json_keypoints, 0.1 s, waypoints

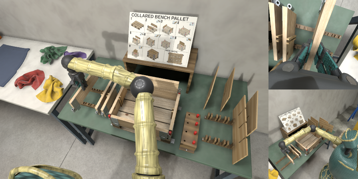R 793 207 201, 0 0 -100, 37 93 0, 18. Base. Camera 87 -256 1062, 60 9 -79, 1 -99 -11
{"arm": {"points": [793.2, 207.1, 321.3, 785.9, 189.7, 201.3, 799.9, 224.8, 201.3]}, "base": [0.0, 0.0, 0.000]}

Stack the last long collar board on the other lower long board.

{"arm": {"points": [766.9, 176.4, 392.7, 761.8, 167.1, 272.7, 771.9, 184.4, 272.6]}, "base": [-0.2, 0.0, 0.001]}
